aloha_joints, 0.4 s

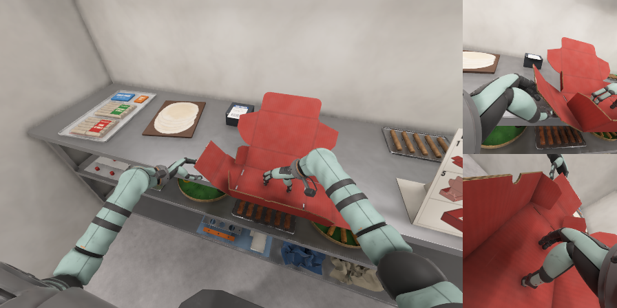R joints 51 10 -30 61 82 -82 -28, 533 15 874, 6 0 -100, 13 99 1, 68, tips 10 -2 104, 17 80 105, 3 79 104. L joints 0 30 7 105 88 -55 37, 464 277 934, 24 -82 -52, -97 -24 -6, 27, tips 14 -22 104, 18 -61 105, 4 -62 106. Torso joints 308. Base. Head 19 41. Camera 102 28 1441, 67 24 -70, 32 -95 -2
[0.006, 0.530, 0.131, 1.830, 1.542, -0.967, 0.646, 0.33, 0.014, -0.022, 0.104, 0.018, -0.061, 0.105, 0.004, -0.062, 0.106, 0.891, 0.172, -0.530, 1.068, 1.440, -1.427, -0.496, 0.85, 0.010, -0.002, 0.104, 0.017, 0.080, 0.105, 0.003, 0.079, 0.104, 0.308, 0.000, 0.000, 0.000, 0.331, 0.719]

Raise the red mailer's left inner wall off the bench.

[0.233, 0.669, -0.007, 1.797, 1.745, -1.154, 0.614, 0.33, 0.014, -0.022, 0.104, 0.018, -0.061, 0.105, 0.004, -0.062, 0.105, 0.888, 0.167, -0.533, 1.048, 1.434, -1.421, -0.510, 0.82, 0.012, 0.000, 0.104, 0.018, 0.078, 0.106, 0.003, 0.078, 0.105, 0.308, 0.000, 0.000, 0.000, 0.328, 0.720]
